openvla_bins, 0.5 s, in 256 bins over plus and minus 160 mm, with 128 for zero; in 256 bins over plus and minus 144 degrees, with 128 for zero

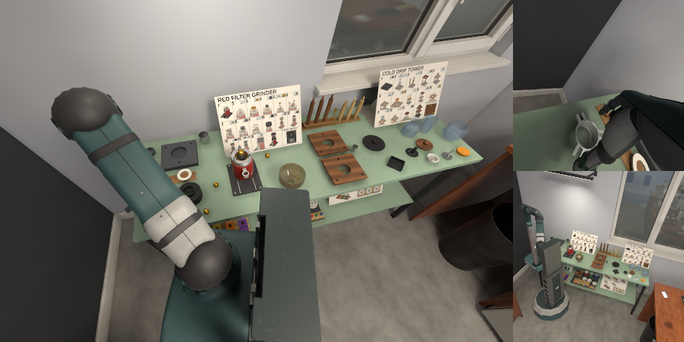R -455 114 906, 0 59 81, -70 -58 42, 60, tips 15 -5 124, 15 98 125, 7 43 74. Base. Head -86 54. Camera 861, 0 -58 -81

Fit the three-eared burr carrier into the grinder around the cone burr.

128 131 132 128 128 128 145 128 131 129 129 125 128 128 128 128 128 128 128 128 128
